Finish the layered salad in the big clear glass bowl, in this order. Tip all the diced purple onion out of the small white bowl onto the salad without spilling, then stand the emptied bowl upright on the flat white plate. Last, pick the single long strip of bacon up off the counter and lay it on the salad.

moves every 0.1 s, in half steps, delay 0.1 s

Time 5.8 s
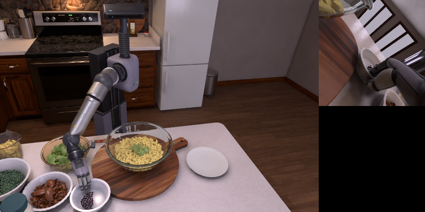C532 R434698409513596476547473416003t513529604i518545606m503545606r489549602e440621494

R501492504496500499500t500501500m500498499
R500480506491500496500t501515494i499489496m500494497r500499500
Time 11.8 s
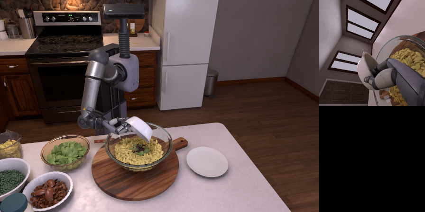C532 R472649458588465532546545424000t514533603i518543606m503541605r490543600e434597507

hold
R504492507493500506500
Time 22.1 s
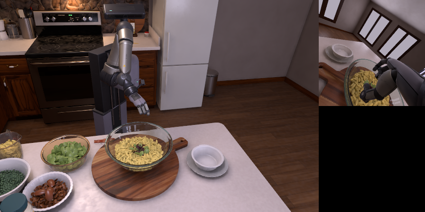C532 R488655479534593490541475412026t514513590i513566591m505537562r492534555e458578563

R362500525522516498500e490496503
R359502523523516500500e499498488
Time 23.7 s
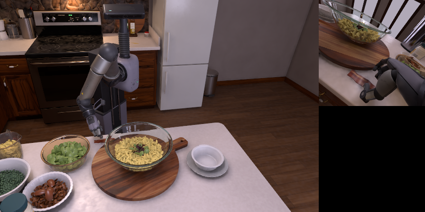C532 R433695489537592509522500403026t514513590i513566591m505537562r492534555e445592514

hold
hold
R502514499
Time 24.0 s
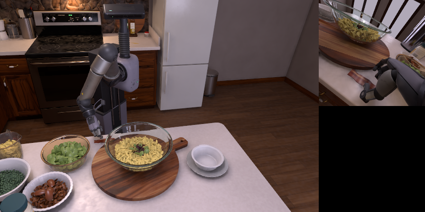C532 R433696489537593508522500403026t514513590i513566591m505537562r492534555e445592513

R503530497500498500500
R503542497
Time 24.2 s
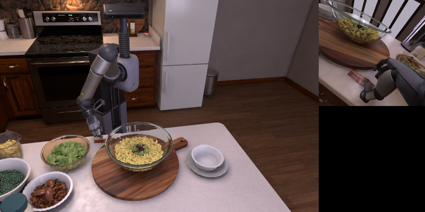C532 R433696489537593509522500403026t514513590i513566591m505537562r492534555e444592513

R503546497500496500500
R504542499
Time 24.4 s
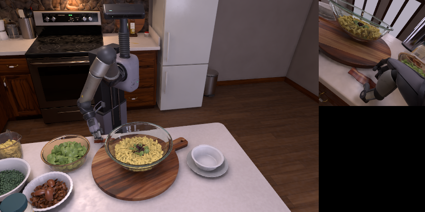C532 R433700488537592509523500403026t514513590i513566591m505537562r492534555e442595510

R502534501
R502520501
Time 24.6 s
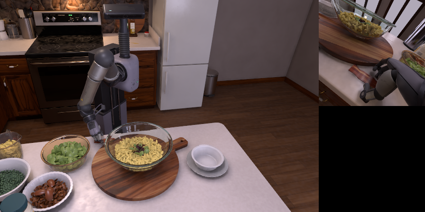C532 R433704488537592510524500403026t514513590i513566591m505537562r492534555e440598507

R501510502
hold
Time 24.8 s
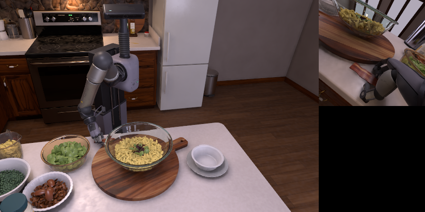C532 R434706488537593510524500403026t514513590i513566591m505537562r492534555e439599505

hold
hold
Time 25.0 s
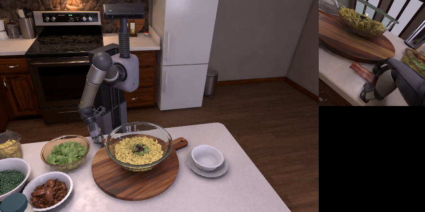C532 R434707488537593509524500403026t514513590i513566591m505537562r492534555e439600505

Rt500503500i500496500
hold
Rt500503500i500495500
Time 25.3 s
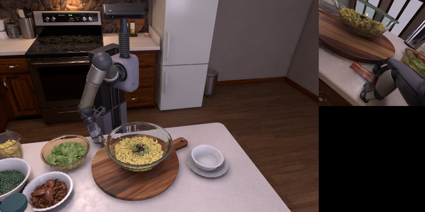C532 R434707488537593509524500403025t514513590i513565591m505537562r492534555e439600505

Rt500502500i500496500
Rt500502500i500496500
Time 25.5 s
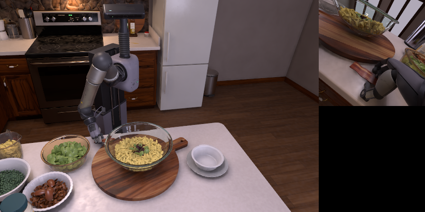C532 R434707488537593509524500403021t513516590i514562591m505537562r492534555e439600505

R502498501t500502500i500496500
Rt501503500i501496500
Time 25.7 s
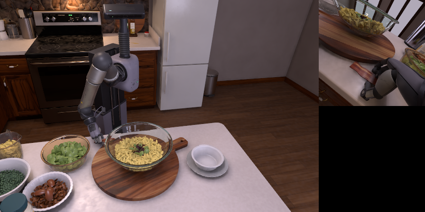C532 R434707488537593509524500403019t513517590i514560591m505537562r492534555e439600505

Rt501504500i501496500
Rt501504500i501496500
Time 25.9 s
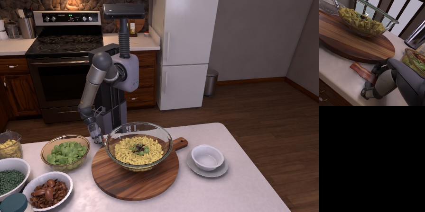C532 R434707488537593509524500403016t514518590i514557591m505537562r492534555e439600505

Rt500504500i500496500
Rt499500500i500499500
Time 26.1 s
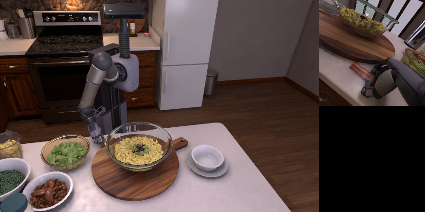C532 R434706488537593509524500403012t514521590i515555591m505537562r492534555e439600505

Rt500502499i500497498m500500499r500500499
Rt500506498i501494497m500500497r500500497
Rt501507498i501493497
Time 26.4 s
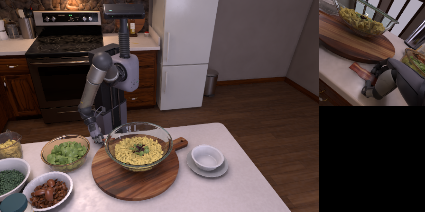C532 R434706488537593509524500403012t514521590i515554591m505537562r492534555e439600505

R501498502t501508497i502491497m500500497
R501488502m500500497r500500498
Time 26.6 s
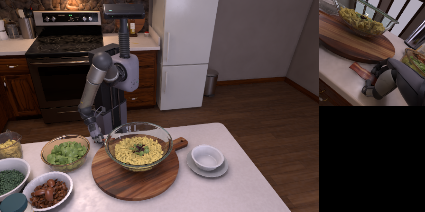C532 R434706488537593509524500403011t514522590i515554591m505537560r492534553e439600505

R501474502i501491497r500500498
R502462501m500500497r500500498
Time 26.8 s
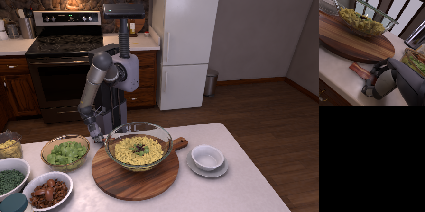C532 R434706488537593510524500403011t515522591i516554592m505537558r492534552e439599505

R502456501
R502458501m500500498r500500498
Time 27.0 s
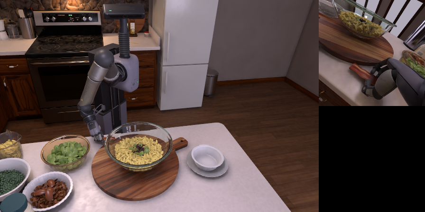C532 R434702488537593509524500403010t515522591i515554592m505537556r492534551e441597507

R501462502t500506497i502492496m500500498
Rt499503498i501494497m500500498r500501498
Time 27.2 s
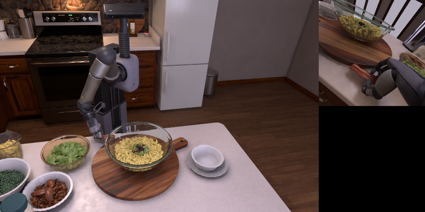C532 R434699488537593509524500403010t515523591i514554592m505537555r492534550e443595510

R501486502t499502499i501495498m500501499
Rr500501499
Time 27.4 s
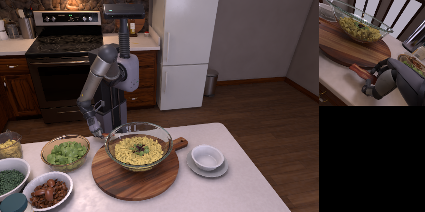C532 R434697488537593509524500403010t515523591i515554592m505537554r492534548e444593512

Rm500500501r500501500
hold
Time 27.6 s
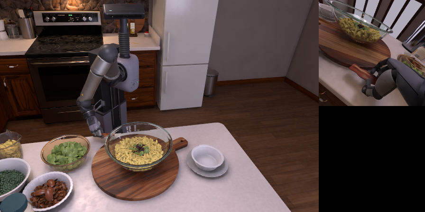C532 R434696488537593509524500403011t515522591i515554592m505538554r492535548e445593512

hold
R504478499
R507454496
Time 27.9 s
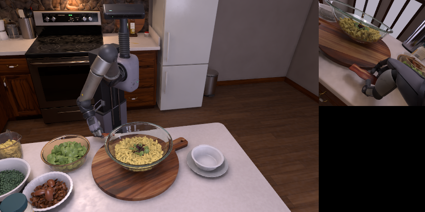C532 R434696488537593509524500403011t515522591i515554592m505537554r492535548e445593512

R512420492
R518394491
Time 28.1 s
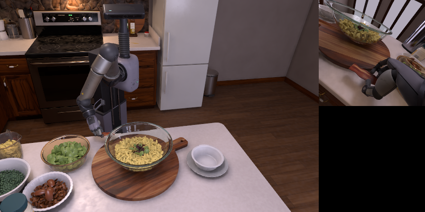C532 R434694488537593509524500403011t515522591i515554592m505537554r492535548e446591515

R522378488
R527372484
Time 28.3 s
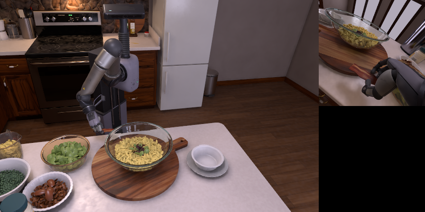C532 R435686487537593509524500403011t515522591i515554592m505537554r492535548e451587522

R538376473t500503498i501494497
R554386461t500504498i501493496m500500499
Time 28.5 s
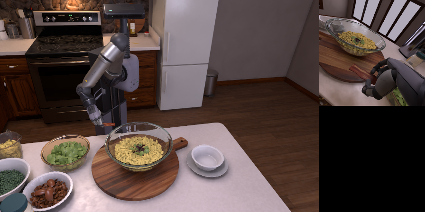C532 R437675485537593509524500403011t515522591i515554592m505537554r492535548e457584531

R573410447t500505498r500501499
R588436435t499506497i501492496m500501499
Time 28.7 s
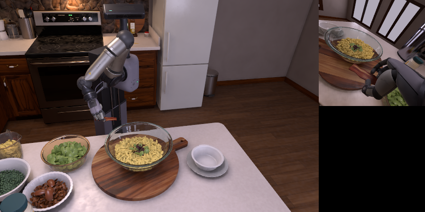C532 R441665482536593509524500403011t515522591i515554592m505537554r492535548e463583539

R601464427t500507497i502491496
R607484421
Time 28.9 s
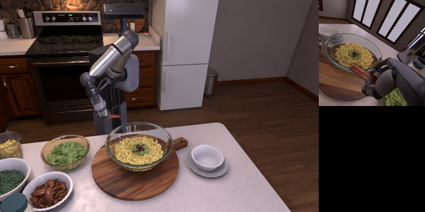C532 R448658477536593510524500403011t515522591i515554592m505537554r491536548e468584543

R609498421m500500499
R609506419
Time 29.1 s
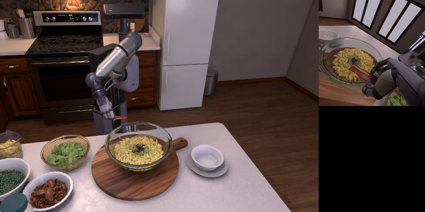C532 R456657470536593510524501403011t514522591i516554592m505538553r491536547e472587543

R603520422
R597540428
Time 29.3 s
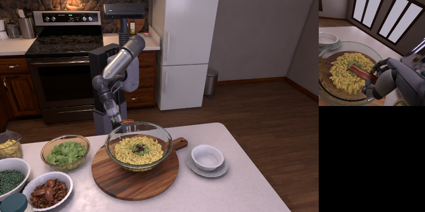C532 R466657463536593510525501403011t514522591i516554592m505538553r491536547e476590541

R578572444
R559598459
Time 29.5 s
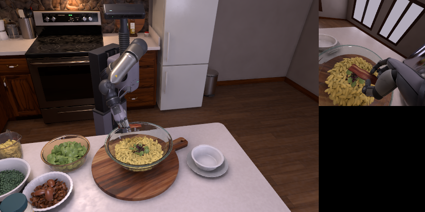C532 R474659457536593510525501403011t514522591i516554592m505538552r491536547e479593538

R536606474
R521600484
